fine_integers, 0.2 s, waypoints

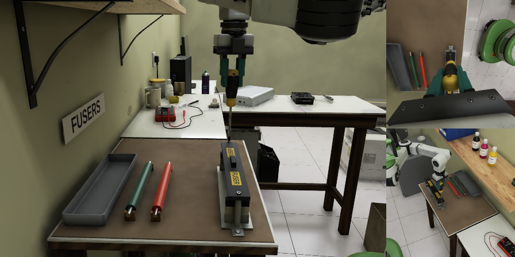R 656 16 254, 0 1 -100, -97 -24 -1, 31. Base. Camera 698 876 398, 7 -95 -31, -100 -7 0
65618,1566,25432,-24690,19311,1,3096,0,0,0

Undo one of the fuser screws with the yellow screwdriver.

65593,1532,25869,-21522,22805,-10,2160,2,-1,-1
